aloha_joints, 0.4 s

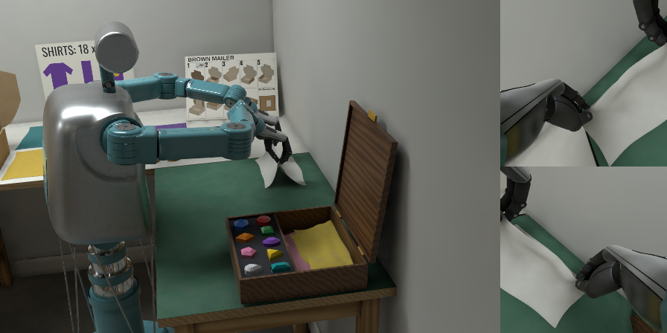R joints 92 9 -90 82 40 -87 90, 609 -22 92, 10 -3 -99, 96 -26 10, 0, tips 16 44 122, 21 56 124, 4 55 123. L joints 90 36 -89 83 55 -51 44, 660 161 80, 10 -3 -99, -96 26 -10, 0, tips 18 -45 121, 22 -59 125, 4 -53 123. Torso joints 270. Base. Camera -118 -1725 899, 31 86 -41, 93 -36 -5
[1.579, 0.621, -1.550, 1.448, 0.965, -0.889, 0.766, 0.00, 0.018, -0.045, 0.121, 0.022, -0.059, 0.125, 0.004, -0.053, 0.123, 1.605, 0.165, -1.575, 1.431, 0.705, -1.515, 1.570, 0.00, 0.016, 0.044, 0.122, 0.021, 0.056, 0.124, 0.004, 0.055, 0.123, 0.270, 0.000, 0.000, 0.000]

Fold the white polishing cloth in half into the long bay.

[1.612, 0.656, -1.521, 1.541, 0.925, -0.935, 0.828, 0.00, 0.018, -0.062, 0.113, 0.020, -0.043, 0.119, 0.004, -0.050, 0.121, 1.664, 0.196, -1.574, 1.510, 0.710, -1.554, 1.577, 0.00, 0.017, 0.056, 0.117, 0.020, 0.047, 0.120, 0.004, 0.054, 0.122, 0.268, 0.000, 0.000, 0.000]
